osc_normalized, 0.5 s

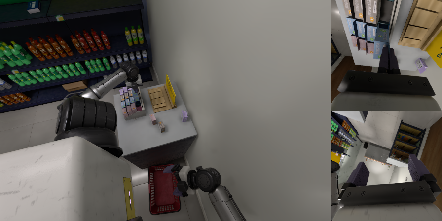R 210 72 241, -71 19 -68, 18 -88 -44, 94. L 135 646 215, 0 0 -100, 100 1 0, 1. Base. Head 74 60. Camera 178 64 895, 13 48 -87, 96 -27 0

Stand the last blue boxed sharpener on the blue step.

[0.000, 0.000, 0.000, 0.000, 0.000, 0.000, -1.00, 0.001, 0.001, -0.329, 0.000, 0.000, 0.000, 0.99, 0.000, 0.000, 0.000, 0.000, 0.000]
